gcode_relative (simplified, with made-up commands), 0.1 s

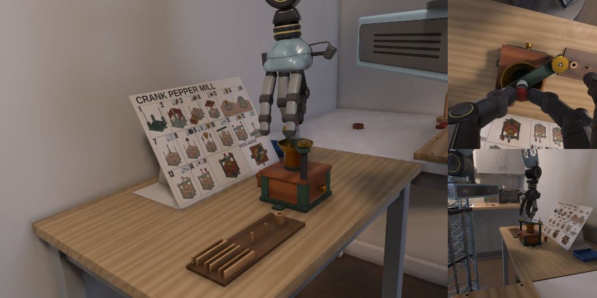R 394 284 1023, -3 -7 -100, -81 59 -2, 12, tips 0 -20 175, 30 95 176, 0 16 177, -30 95 176. Base. Camera -480 499 1212, 96 -5 -28, -7 -100 -6

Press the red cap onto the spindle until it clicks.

G91 G1 X-0.3 Y0.7 Z4.2
M100 (middle) 0.0 1.1 -1.3
